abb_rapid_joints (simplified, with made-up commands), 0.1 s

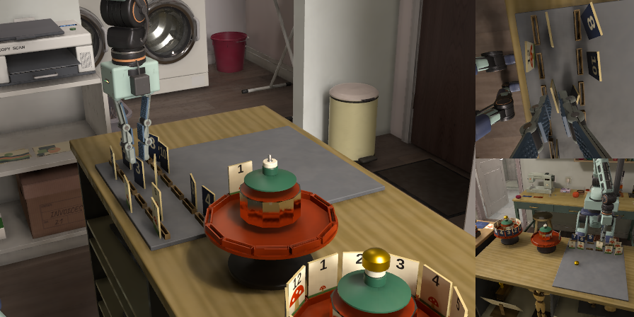R joints 14 34 29 124 -32 30 -60, 414 73 86, -1 0 -100, 99 17 -1, 16. Torso joints 400. Base. Camera 119 -1088 582, 37 84 -40, 91 -42 -3
MoveAbsJ [13.7,34.0,28.5,123.8,-32.3,30.2,-60.4], v10, fine, tool0;
g_MoveTo 16.0;
Set_torso [399.8];
Set_base [0.0,0.0,0.0];

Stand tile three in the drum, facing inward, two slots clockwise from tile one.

MoveAbsJ [12.1,35.9,26.6,123.7,-33.9,28.3,-58.9], v100, fine, tool0;
Set_base [-0.2,-0.1,0.0];
